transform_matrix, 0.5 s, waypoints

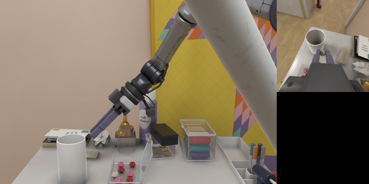R 561 127 128, 35 61 -71, 87 -49 1, 18. Camera -128 531 425, 75 -62 -22, -63 -77 0
matrix: 0.342 0.872 0.350 0.561 0.619 -0.489 0.614 0.127 0.707 0.007 -0.707 0.128; gripper: 0.018

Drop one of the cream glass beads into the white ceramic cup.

matrix: 0.322 0.859 0.397 0.561 0.539 -0.511 0.669 0.190 0.778 -0.002 -0.628 0.154; gripper: 0.000
